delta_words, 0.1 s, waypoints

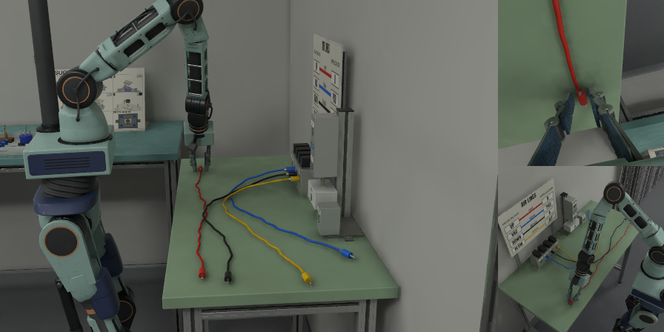R -175 585 1942, -4 87 49, -100 0 -8, 27. Base. Camera 1469, 0 29 96, 100 1 0

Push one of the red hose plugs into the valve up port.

R down 1 cw 1 close 10 B499500500
